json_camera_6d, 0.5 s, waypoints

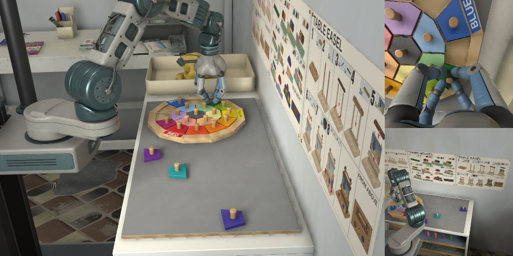R 63 -104 1519, 4 88 48, 66 -38 65, 21, tips 0 -19 157, 20 0 157, 0 21 157, -20 0 157. Base. Camera 655, -3 -89 -46
{"arm": {"position": [0.063, -0.104, 1.519], "rotation": [-0.752, -0.288, 0.593, 0.658, -0.380, 0.650], "gripper": 0.021, "thumb": [0.000, -0.019, 0.157], "index": [0.020, 0.000, 0.157], "middle": [0.000, 0.021, 0.157], "ring": [-0.020, 0.000, 0.157]}, "base": [0.000, 0.000, 0.000]}

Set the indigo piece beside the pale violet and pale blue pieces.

{"arm": {"position": [0.063, -0.117, 1.508], "rotation": [-0.752, -0.288, 0.593, 0.658, -0.381, 0.650], "gripper": 0.029, "thumb": [0.000, -0.025, 0.157], "index": [0.023, 0.000, 0.157], "middle": [0.000, 0.024, 0.157], "ring": [-0.023, 0.000, 0.157]}, "base": [0.001, 0.000, -0.001]}
